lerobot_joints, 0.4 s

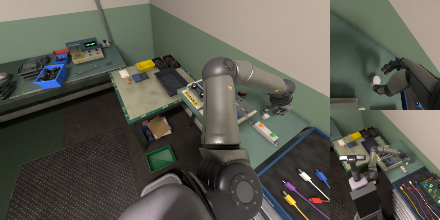R joints 113 23 -82 97 69 -34 3, 167 -653 42, 0 -1 -100, -47 -88 1, 39, tips 13 13 104, 20 65 105, 5 65 105, -9 34 55. Torso joints 800. Base. Head -26 54. Camera 116 -35 503, 53 -25 -81, -44 -90 0
{"j1.pos": 112.6, "j2.pos": 23.1, "j3.pos": -81.9, "j4.pos": 97.5, "j5.pos": 68.8, "j6.pos": -33.6, "j7.pos": 3.1, "grip.pos": 49, "thumb_x.pos": 13.2, "thumb_y.pos": 13.1, "thumb_z.pos": 104.4, "index_x.pos": 19.9, "index_y.pos": 65.0, "index_z.pos": 105.2, "middle_x.pos": 5.3, "middle_y.pos": 65.3, "middle_z.pos": 105.4, "ring_x.pos": -8.6, "ring_y.pos": 34.0, "ring_z.pos": 55.3, "t1.pos": 800.3, "forward.pos": 0.0, "left.pos": 0.0, "turn_left.pos": 0.0, "pan.pos": -25.9, "tilt.pos": 54.1}

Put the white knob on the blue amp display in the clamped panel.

{"j1.pos": 112.1, "j2.pos": 24.1, "j3.pos": -78.7, "j4.pos": 98.1, "j5.pos": 70.3, "j6.pos": -30.6, "j7.pos": 2.2, "grip.pos": 39, "thumb_x.pos": 12.2, "thumb_y.pos": 17.6, "thumb_z.pos": 104.4, "index_x.pos": 19.9, "index_y.pos": 60.5, "index_z.pos": 105.2, "middle_x.pos": 5.3, "middle_y.pos": 60.8, "middle_z.pos": 105.4, "ring_x.pos": -8.6, "ring_y.pos": 33.8, "ring_z.pos": 55.6, "t1.pos": 800.4, "forward.pos": 0.0, "left.pos": 0.1, "turn_left.pos": 0.0, "pan.pos": -25.9, "tilt.pos": 54.1}
